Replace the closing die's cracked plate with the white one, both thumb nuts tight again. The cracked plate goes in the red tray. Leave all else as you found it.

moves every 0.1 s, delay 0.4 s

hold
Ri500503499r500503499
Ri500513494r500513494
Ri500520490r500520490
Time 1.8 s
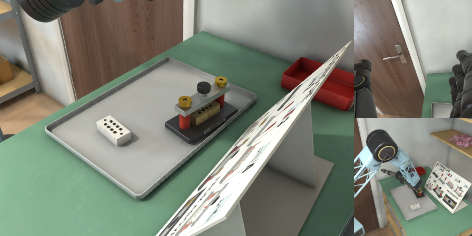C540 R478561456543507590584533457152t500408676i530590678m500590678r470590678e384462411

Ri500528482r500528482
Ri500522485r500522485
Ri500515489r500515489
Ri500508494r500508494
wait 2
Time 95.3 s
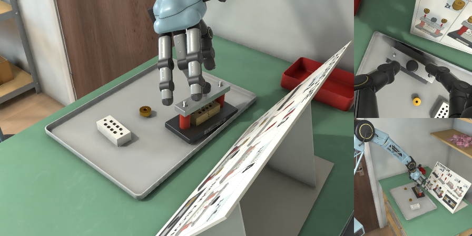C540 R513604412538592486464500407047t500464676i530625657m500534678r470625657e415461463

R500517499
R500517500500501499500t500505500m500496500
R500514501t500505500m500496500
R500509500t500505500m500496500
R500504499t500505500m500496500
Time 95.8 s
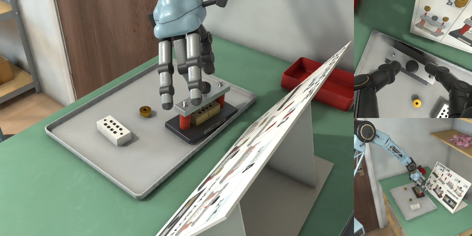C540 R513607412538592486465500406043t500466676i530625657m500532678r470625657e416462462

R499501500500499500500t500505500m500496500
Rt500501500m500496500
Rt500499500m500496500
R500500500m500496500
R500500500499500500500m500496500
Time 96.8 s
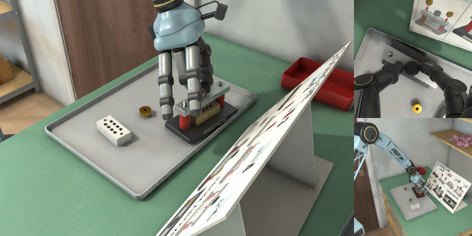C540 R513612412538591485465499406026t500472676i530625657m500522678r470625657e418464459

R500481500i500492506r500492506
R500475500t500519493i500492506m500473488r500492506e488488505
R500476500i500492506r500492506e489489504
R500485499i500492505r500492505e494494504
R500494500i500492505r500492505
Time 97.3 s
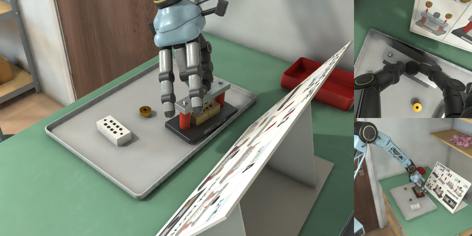C540 R513610412538591485465499406021t500475675i530619662m500519677r470618662e417463461

Ri500492505r500492505
Ri500492505r500492505
R499499501i500492504r500492504
R495498507
R489498515
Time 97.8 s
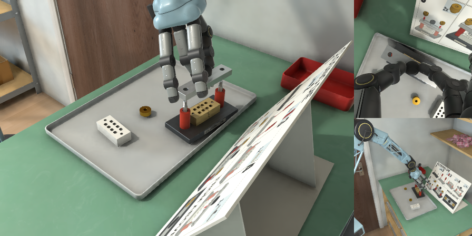C540 R513602412538591485465499406021t500476675i530607670m500519677r470606670e413459463

R481506526i500496502r500496501
R475515536
R471522543
R469523546
R468524546
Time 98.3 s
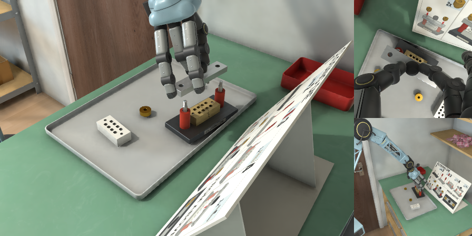C540 R510602416539591485465499406021t500476675i530598675m500519677r470597675e412458465

R469525544
R475526535
R481526526
R490522514
R497515504
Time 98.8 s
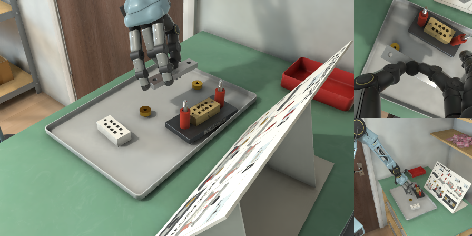C540 R494614440539591485465499406021t500476675i530595676m500519677r470594676e409455473

R499508500
hold
hold
hold
Rt500509497m500485495
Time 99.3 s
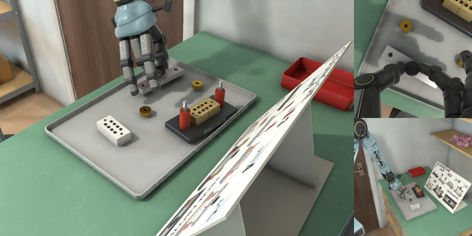C540 R488625449539591484465499406020t500476675i530595676m500519677r470594676e413458474

Rt500501500m500499500
R500504500500499501500t500499500m500501500
R500502500
R500492500t500499500
R500480499499498501500i500502499m500501500r500502499
R502475496495489504500t500495500i500505497m500506500r500506498
R506476493490479508500t500491500i500517491m500510500r500518491
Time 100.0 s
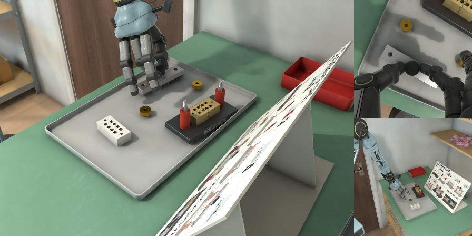C540 R488625449538591485465499406025t500474675i530595676m500522678r470594676e413458473

R509482489487470511500t500488500i500519489m500513500r500520489
R511490488485463514500t500489500i500519488m500512500r500518488
R511497485485459516500t500493500i500513491r500514489
R511499486485457517500i500510492r500510492
R511499485487457517500i500506495
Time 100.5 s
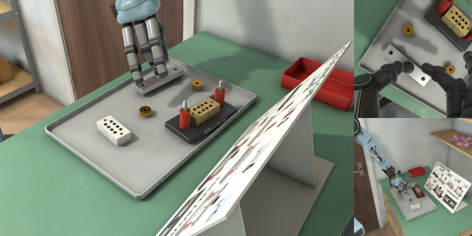C540 R489615447534592484487488402036t500468676i530605671m500528678r470605671e408454481

R511499486489458517500r500503497
R511499486490458517500i500502498r500501499
R511499487491457518500
R511499486493457518500
R512500485495457518500i500503497
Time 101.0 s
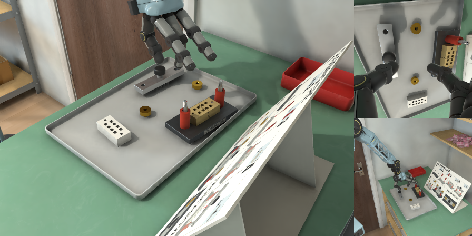C540 R495613440519596480566473430055t500460676i530623659m500538678r470624658e413457482

R512499486496457519500
R511499487497457519500
R511499487499458519500
R510500486500459519500
R511500487501460519500
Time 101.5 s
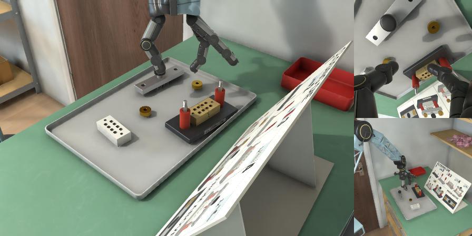C540 R500613432504597477600497505055t500460676i530622659m500538678r470625657e419463470

R511500488503461519500
R510500488504461519500
R510500487505462519500
R510500488506462519500
R510500488507463519500
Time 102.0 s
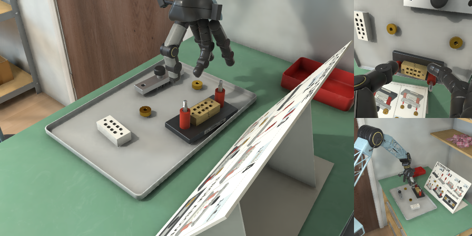C540 R506612425488596473561528574055t500460676i530622659m500538678r470624657e425471456

R510500488507464519500
R510502488508465518500
R510505489509466519500
R508511490508471517500
R506518493507479512500
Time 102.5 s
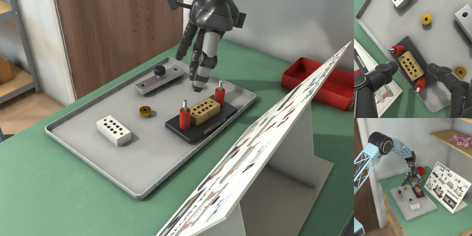C540 R511612418475592471486526596055t500460676i530622659m500538678r470624657e431483445

R503516496504487507500
hold
hold
hold
R500502500i500502498
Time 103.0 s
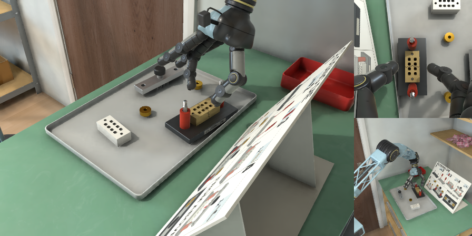C540 R514617413465588469435501576055t500460676i530622659m500538678r470624657e438498438

R500507501t500503500m500497500
R499513502t500505500m500496500
R499518501i500503497m500496500
R500519501t500505500m500496500
R500516501t500505500m500496500
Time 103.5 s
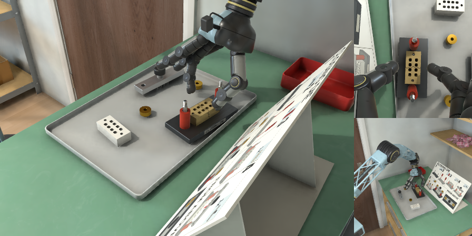C540 R515619412465588468434500575055t500460676i530622659m500538678r470624657e439500438

R500511501m500496500
R500505500t500505500m500496500
Rt500504500m500496500
R500499500501499500500t500504500m500496500
Rt500501500m500496500
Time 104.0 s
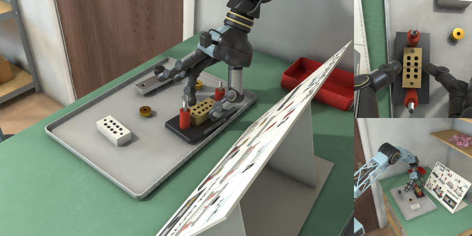C540 R514627413464588468434500575043t500466676i530621660m500532678r470624657e442504438

Rt500499500m500496500
Rm500496500
Rt500504499m500496499
Rt500511497i500500499m500487496r500495505
R500499500t500518495i500497503m500479492r500493506
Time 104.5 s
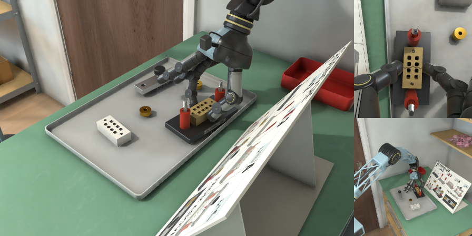C540 R514628413465588469433500574034t500469676i530621660m500527678r470624657e442505438

R500496500t500518494i500493505m500476490r500493506
R500489500t500518494i500493505m500475490r500490508
R500481500i500493505r500493505
R499477500i500492505r500495503e494489497
R499479500i500492505r500497502
R500487499
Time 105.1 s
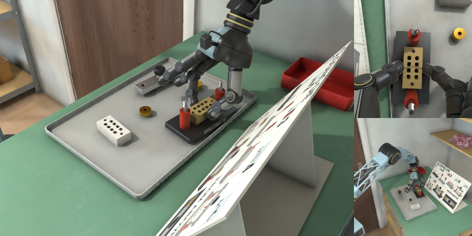C540 R515627413465588469433500574030t500472675i530615665m500525677r470615665e442504438

Ri500493504
R500500500
hold
Ri500507495r500504497
Ri500510494
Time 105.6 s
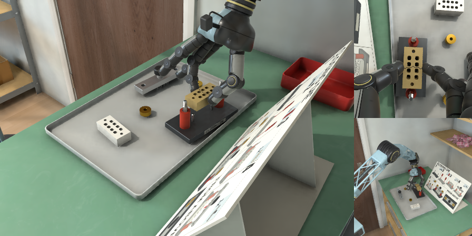C540 R514618413465588469433500574030t500472675i530605672m500525677r470605672e439499437

Ri500510494
Ri500510493
Ri500510493r500504497
Ri500510493
Ri500509492r500504497
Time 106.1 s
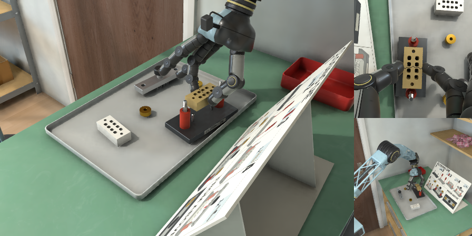C540 R514618413465588469433500574030t500472675i530608669m500525677r470605672e439499437

Ri500506495r500504497
hold
hold
R501490501
R502479501499502499500
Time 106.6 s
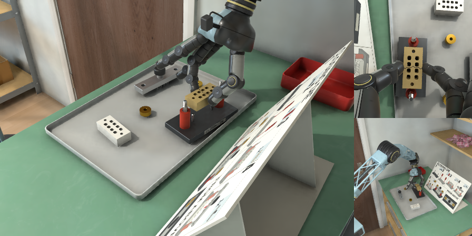C540 R514618413465588469433500574030t500472675i530621661m500525677r470603674e439499437

R506470503498507496500
R511467504498513492500
R519469507497521487500
R526473510496529483500
R530481513496535482500
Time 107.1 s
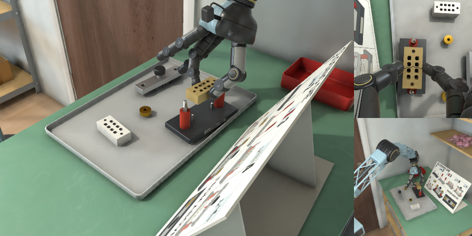C540 R515612413465588469435501576030t500472675i530625657m500525677r470601674e438497438

R532489513497538481500
R533496513498539481500
R533499513499540481500
R533502513501540482500
R533504512503541483500
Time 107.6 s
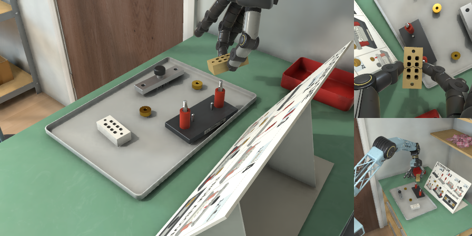C540 R528599419477595477483519597030t500472675i530625657m500525677r470601674e436492442

R533507513505541484500
R533509513506541486500
R533510513507541487500
R533511513509541487500
R533512513511541488500
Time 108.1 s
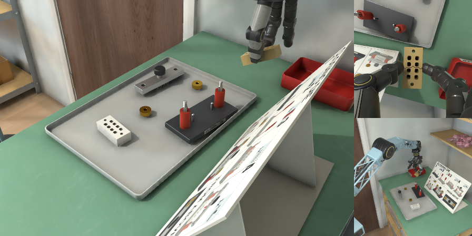C540 R547599425495599489560512579030t500472675i530625657m500525677r470601674e440496446

R532513512512541489500
R533515513513541491500
R533515514515540491500
R533516513517540492500
R533516512518540493500
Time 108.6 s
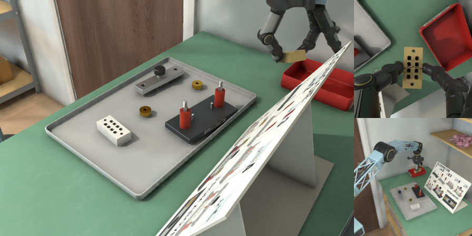C540 R565604433514599502598486512030t500472675i530625657m500525677r470601674e445504449

R533517512519539495500
R531517513520536496500
R526514510517529496500
R519510507513521497500
R510505504508512498500
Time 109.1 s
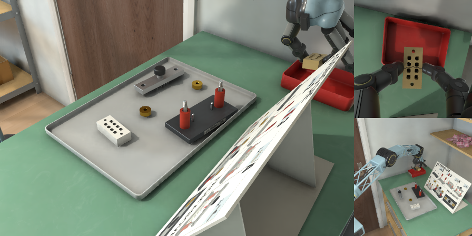C540 R584612440532594513576483437030t500472675i530625657m500525677r470601674e451518450

hold
hold
hold
R497510499
R494520499
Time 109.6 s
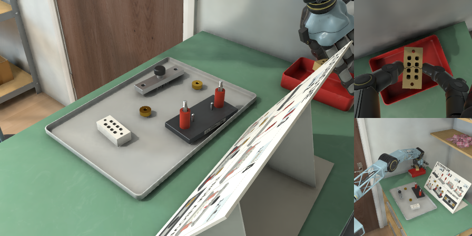C540 R594618444542588520543500410030t500472675i530625657m500525677r470601674e454531451

R495528499
R497529499
R499526499500501500500i500503497r500504497
R499518499
R500508500i500503497
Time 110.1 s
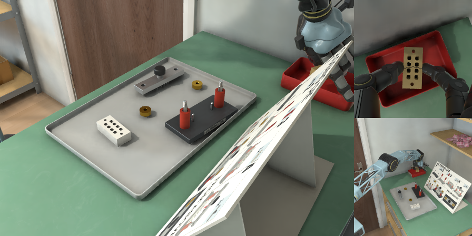C540 R593623444542588520544500410030t500472675i530625657m500525677r470602674e454530450

Ri500503497
hold
hold
Rt500509498i500501499m500487496r500502499
R499505500500499500500t500499500i500499501m500499500r500501500
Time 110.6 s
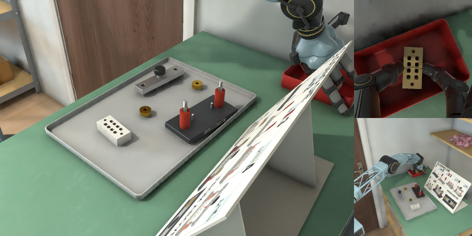C540 R593632443543588519543499410030t500472675i530626656m500525677r470601674e455535450

Rm500501500
R499503500t500499500r500498501
R499495500t500499500
R500484500t500498500m500501500r500499500
R500471500t500494500m500505500r500507496
R497465499t500489500m500510500r500515490
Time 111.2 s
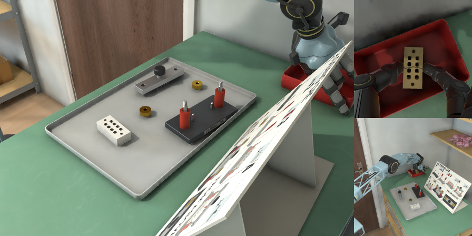C540 R593632443543588519543498410033t500471675i530626656m500527678r470602674e455534449

R491464497500502501500m500510500r500518487
R484466494500504502500t500494500i500499501r500510492
R475469491501507503500m500503500
R466475488501509504500r500506495
R460481486500511505500r500514489
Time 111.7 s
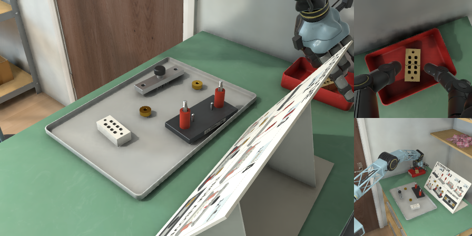C540 R592620443543588519543499410046t500464675i530626656m500534678r470610669e453527450

R456485486500512505500
R454489485501513505500r500511491
R452492483501514504500
R450496482500514504500r500501499
R448498483500514505500
